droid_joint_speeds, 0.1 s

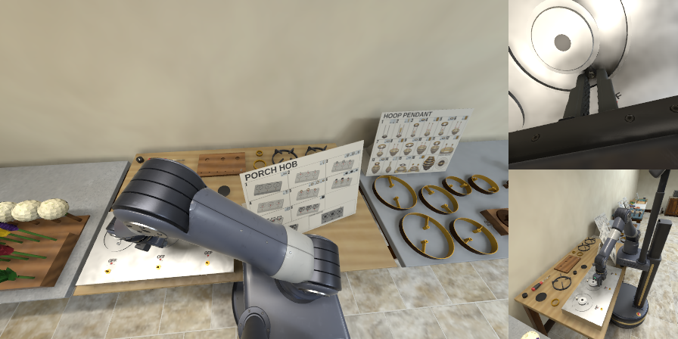R joints -74 55 77 0 48 92, 204 492 80, 0 -1 -100, -32 -95 0, 12. Torso joints 582. Base. Camera 13 149 778, 59 -5 -81, -9 -100 0

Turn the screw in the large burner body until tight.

[0.00, 0.00, 0.00, -0.01, 0.03, -2.20, 0.89, 0.000, 0.000, 0.000, 0.00]
